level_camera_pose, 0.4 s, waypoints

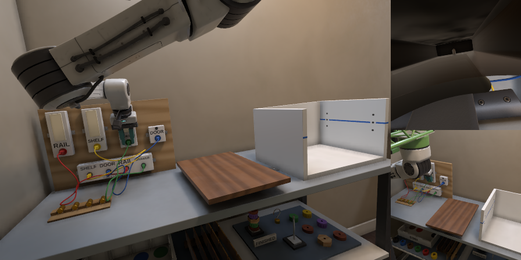R -298 128 780, -12 91 40, 96 0 28, 26. Base. Camera 305, -1 14 99, 100 10 0
R425532445488591540596500528026 B500500500

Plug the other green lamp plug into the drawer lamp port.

R427525440488591541596500528055
